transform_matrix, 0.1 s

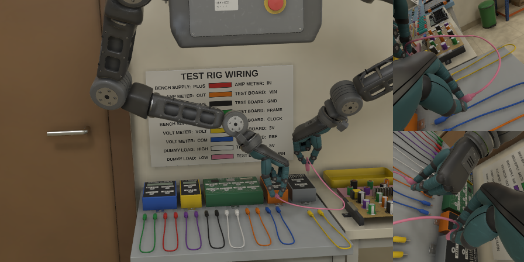R 196 -201 158, 30 -11 -95, 35 93 1, 0, tips 15 38 124, 16 56 125, 6 44 64, -10 42 56. L 136 -100 88, -19 0 -98, -2 100 1, 0, tips 15 -37 125, 16 -58 126, 7 -44 65, -10 -41 57. Base. Camera -1296 153 610, 97 -3 -23, -4 -100 -4
right matrix: -0.885 0.355 0.301 0.196 0.339 0.935 -0.107 -0.201 -0.319 0.007 -0.948 0.158; gripper: 0.000; thumb: 0.015 0.038 0.124; index: 0.016 0.056 0.125; middle: 0.006 0.044 0.064; ring: -0.010 0.042 0.056
left matrix: -0.981 -0.024 -0.193 0.136 -0.025 1.000 0.002 -0.100 0.193 0.007 -0.981 0.088; gripper: 0.000; thumb: 0.015 -0.037 0.125; index: 0.016 -0.058 0.126; middle: 0.007 -0.044 0.065; ring: -0.010 -0.041 0.057
base: 0.000 0.000 0.000

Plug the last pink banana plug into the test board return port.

right matrix: -0.906 0.380 0.185 0.234 0.374 0.925 -0.069 -0.207 -0.198 0.007 -0.980 0.159; thumb: 0.016 0.045 0.122; index: 0.017 0.050 0.123; ring: -0.010 0.042 0.057
left matrix: -0.960 -0.014 -0.280 0.135 -0.016 1.000 0.003 -0.099 0.280 0.007 -0.960 0.109; thumb: 0.016 -0.051 0.121; index: 0.018 -0.045 0.122; middle: 0.007 -0.044 0.063; ring: -0.010 -0.042 0.056
